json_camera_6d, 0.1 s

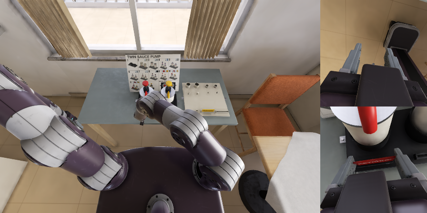R -103 -1 957, 5 -23 97, 100 -3 -6, 89. L -465 120 693, 1 53 85, 100 -2 0, 54. Base. Head 0 58. Camera 868, 0 -53 -85
{"right": {"position": [-0.103, -0.001, 0.957], "rotation": [-0.047, -0.973, -0.224, 0.998, -0.034, -0.060], "gripper": 0.089}, "left": {"position": [-0.465, 0.120, 0.693], "rotation": [-0.023, -0.846, 0.533, 1.000, -0.024, 0.005], "gripper": 0.054}, "base": [0.000, 0.000, 0.000], "head": [0.001, 1.014]}

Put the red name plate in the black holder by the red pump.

{"right": {"position": [-0.103, 0.000, 0.959], "rotation": [-0.048, -0.973, -0.224, 0.998, -0.036, -0.060], "gripper": 0.079}, "left": {"position": [-0.464, 0.120, 0.693], "rotation": [-0.023, -0.845, 0.534, 1.000, -0.024, 0.005], "gripper": 0.054}, "base": [0.000, 0.000, 0.000], "head": [0.001, 1.014]}
